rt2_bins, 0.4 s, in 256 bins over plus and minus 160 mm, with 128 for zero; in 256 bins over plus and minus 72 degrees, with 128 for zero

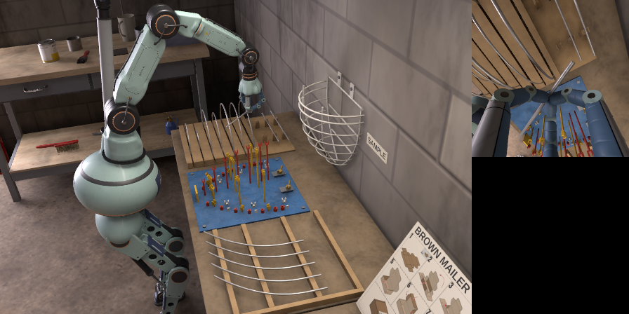R 482 78 1008, 3 9 -100, 52 -85 -6, 2, tips 0 -12 132, 6 4 132, -6 4 133. Base. Camera 112 -1635 1871, 14 84 -53, 98 -21 -7

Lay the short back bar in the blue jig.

0 91 66 136 127 133 82 255 128 128 128 128 128 128 128 128 128 128 128 128
